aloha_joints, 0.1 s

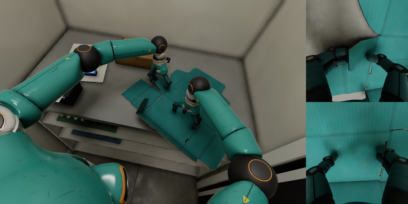R joints 98 29 -83 68 -87 80 -32, 545 -27 18, 2 -1 -100, 0 -100 1, 96, tips 0 -56 145, 12 57 147, -12 57 146. L joints 87 40 -70 48 -85 81 -64, 623 187 11, 0 -17 -98, 1 -98 17, 40, tips 0 30 129, 12 -28 131, -12 -28 130. Torso joints 471. Base. Camera 156 -113 667, 45 32 -83, 66 -75 7
[1.527, 0.691, -1.216, 0.841, -1.482, 1.418, -1.125, 0.32, 0.000, 0.030, 0.129, 0.012, -0.028, 0.131, -0.012, -0.028, 0.130, 1.707, 0.511, -1.448, 1.181, -1.523, 1.402, -0.554, 0.76, 0.000, -0.056, 0.145, 0.012, 0.057, 0.147, -0.012, 0.057, 0.146, 0.471, 0.000, 0.000, 0.000]

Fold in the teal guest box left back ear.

[1.559, 0.648, -1.221, 0.830, -1.488, 1.426, -1.082, 0.32, 0.000, 0.029, 0.129, 0.012, -0.028, 0.130, -0.012, -0.028, 0.130, 1.691, 0.498, -1.463, 1.166, -1.536, 1.390, -0.558, 0.65, 0.000, -0.053, 0.146, 0.012, 0.053, 0.148, -0.012, 0.052, 0.147, 0.470, 0.000, 0.000, 0.000]
